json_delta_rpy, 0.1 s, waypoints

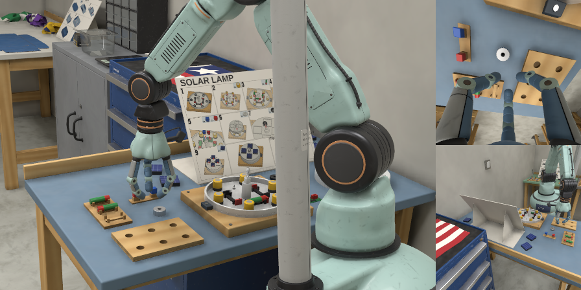R 415 156 77, -1 0 -100, -91 42 1, 32, tips 0 -24 147, 21 12 147, -21 12 147. Base. Camera -664 842 655, 73 -60 -34, -62 -78 4

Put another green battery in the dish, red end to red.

{"arm": {"position": {"x": 43.9, "y": 48.0, "z": -14.8}, "rotation": {"roll": 0.2, "pitch": -0.3, "yaw": 15.3}, "grip": 0.23, "thumb": {"thumb_x": 0.0, "thumb_y": -1.5, "thumb_z": -0.2}, "index": {"index_x": 0.3, "index_y": -0.2, "index_z": 0.1}, "middle": {"middle_x": -0.5, "middle_y": 0.3, "middle_z": -0.1}}, "base": {"forward": -0.1, "left": -0.2, "turn_left": 0.0}}
